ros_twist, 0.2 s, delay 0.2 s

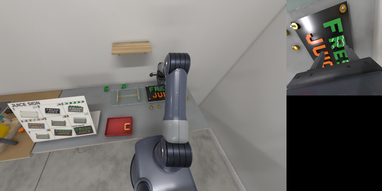R 615 -94 76, 0 -1 -100, 100 0 0, 66. Base. Head -8 52. Camera 16 143 749, 61 -9 -79, -14 -99 0

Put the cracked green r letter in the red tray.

twist: {linear: {x: 0.015, y: 0.021, z: -0.026}, angular: {x: 0.00, y: 0.00, z: 0.00}}
gripper: {position: 0.066}
cmd_vel: {linear: {x: 0.000, y: 0.000}, angular: {z: 0.00}}
head: {pan: 0.00, tilt: 0.00}
